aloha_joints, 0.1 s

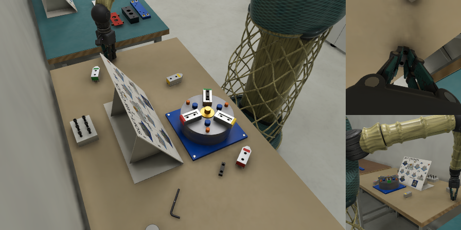R joints 112 53 25 91 109 44 9, 716 -528 25, 0 0 -100, 22 -98 0, 14. Torso joints 803. Base. Camera 1217 495 832, -44 -47 -76, -74 68 1
[1.958, 0.917, 0.429, 1.583, 1.899, 0.765, 0.163, 0.12, 0.803, 0.000, 0.000, 0.000]

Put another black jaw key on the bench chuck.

[1.965, 0.918, 0.428, 1.588, 1.898, 0.769, 0.166, 0.00, 0.803, 0.000, 0.000, 0.000]
